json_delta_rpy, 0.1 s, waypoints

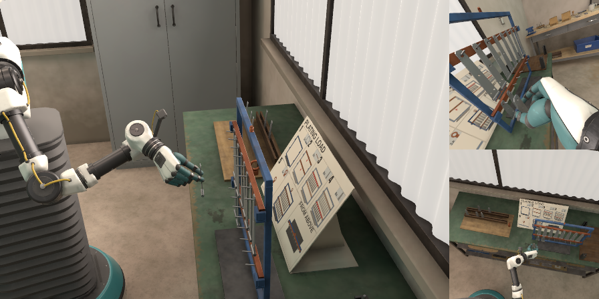R 506 -552 970, 80 -26 -54, -30 -96 1, 10, tips 15 28 125, 15 63 126, 6 44 68, -10 41 60, -22 40 55. Base. Camera 173 -1611 1681, 32 81 -49, 92 -38 -3

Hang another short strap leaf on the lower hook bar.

{"arm": {"position": {"x": 3.6, "y": -33.6, "z": -14.0}, "rotation": {"roll": -0.1, "pitch": 0.1, "yaw": 0.0}, "grip": 0.00, "thumb": {"thumb_x": 1.0, "thumb_y": 5.7, "thumb_z": -2.0}, "index": {"index_x": 0.9, "index_y": -6.3, "index_z": -1.9}, "middle": {"middle_x": 0.0, "middle_y": 0.0, "middle_z": -0.2}, "ring": {"ring_x": 0.8, "ring_y": -0.7, "ring_z": 0.5}, "little": {"little_x": 1.2, "little_y": 0.0, "little_z": 0.7}}, "base": {"forward": -0.1, "left": -0.4, "turn_left": 0.0}}
